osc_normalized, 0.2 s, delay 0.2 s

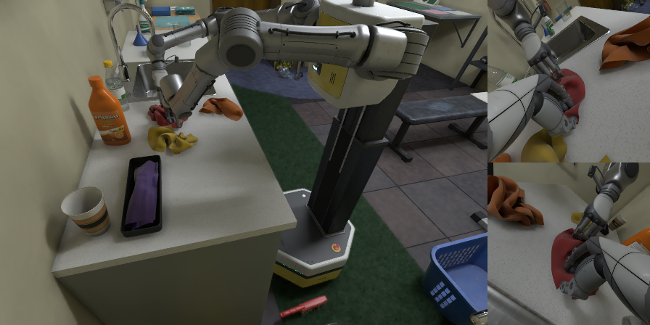R 662 -371 931, 0 1 -100, -3 100 1, 25, tips 15 31 133, 24 72 135, 6 73 135, -12 72 131. L 638 -199 930, 0 -1 -100, -18 98 -1, 21, tips 16 -35 132, 24 -71 134, 7 -73 134, -11 -71 131. Base. Camera 641 734 1505, -23 -72 -66, -96 28 3

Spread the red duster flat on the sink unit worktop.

[0.001, 0.001, 0.003, 0.000, 0.000, 0.000, 0.86, 0.007, 0.076, -0.020, -0.003, -0.047, -0.009, 0.000, -0.030, -0.006, 0.000, -0.009, 0.000, 0.004, 0.000, -0.008, 0.000, 0.000, 0.000, 0.91, 0.006, -0.011, -0.001, 0.000, 0.006, -0.001, 0.000, 0.007, 0.000, 0.000, 0.006, 0.000, 0.000, 0.000, 0.000]
